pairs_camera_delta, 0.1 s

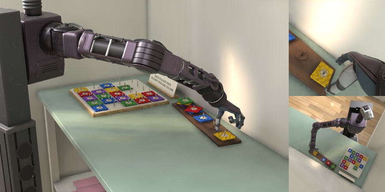R 298 110 1605, 2 94 34, 95 -12 29, 69, tips 13 -2 104, 20 80 105, 6 80 105, -8 33 56, -18 32 50. Base. Camera 717, -1 -94 -34

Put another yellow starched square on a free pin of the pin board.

position x=+0 y=+4 z=+2 rotation rx=+0.0 ry=-2.8 rz=-1.0 grip=+1 thumb thumb_x=+0 thumb_y=+0 thumb_z=+0 index index_x=+0 index_y=+0 index_z=+0 middle middle_x=+0 middle_y=+0 middle_z=+0 ring ring_x=+0 ring_y=+0 ring_z=+0 little little_x=+0 little_y=+0 little_z=+0 | base forward=+0 left=+0 turn_left=+0.0
